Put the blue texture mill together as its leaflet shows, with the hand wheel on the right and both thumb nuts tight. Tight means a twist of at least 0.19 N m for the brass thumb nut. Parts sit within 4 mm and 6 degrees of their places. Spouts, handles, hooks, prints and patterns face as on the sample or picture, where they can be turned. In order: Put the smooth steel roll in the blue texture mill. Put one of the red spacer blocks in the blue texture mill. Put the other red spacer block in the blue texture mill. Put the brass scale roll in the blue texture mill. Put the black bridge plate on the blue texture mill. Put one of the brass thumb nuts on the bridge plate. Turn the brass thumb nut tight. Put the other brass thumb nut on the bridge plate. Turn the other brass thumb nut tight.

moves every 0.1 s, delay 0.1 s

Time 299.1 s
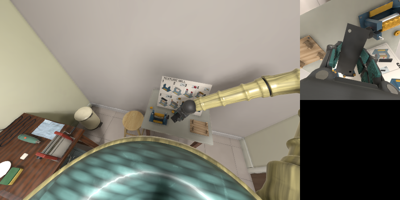C551 R556683354499595532445472579052e645551310

R474488505500517506500
R473490506498516506500
R474491506496516505500
R475493505494516504500e485505515
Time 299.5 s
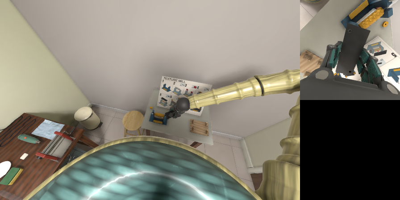C551 R545678357499595531469470590052e640553315

R476494505492515504500
R475495505491515504500
R476496505491515503500
R476498505490514502500
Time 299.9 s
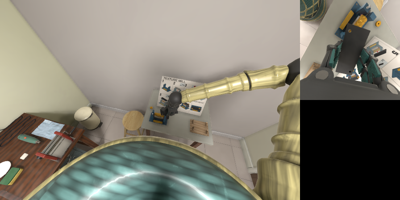C551 R534676359499598520493480598052e632555322

R476500505490514502500
R477502505491515501500
R478504504492514500500
R480509504494511500500
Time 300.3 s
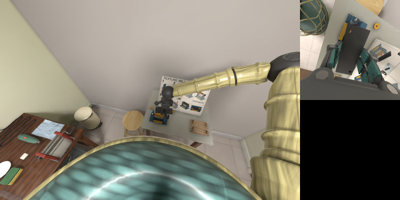C551 R524676361500600505516495599052e623558330

R483513504497508500500
R490513502499504501500
R497512500e499513502
R500511499
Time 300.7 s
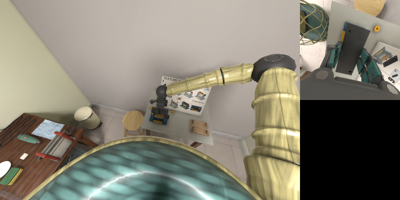C551 R518682362500600500525500597052e619563333

R501509500500500500500
R500506500
hold
hold
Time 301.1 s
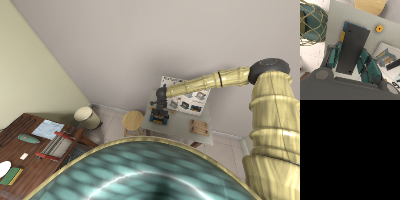C551 R518686362500600500525500597052e618566333

hold
hold
hold
hold
R500500500
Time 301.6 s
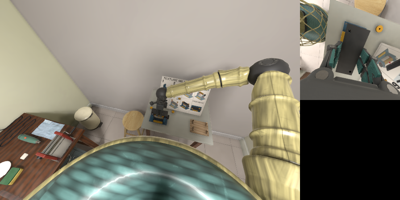C551 R518686362500600500525500597052e618566333

R500501500
R500502500
R499503500
R499504500
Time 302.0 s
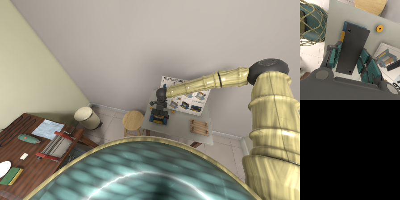C551 R518687363500600500525500597052e618566334

R500505500
R500505500
R500505500
R500505499
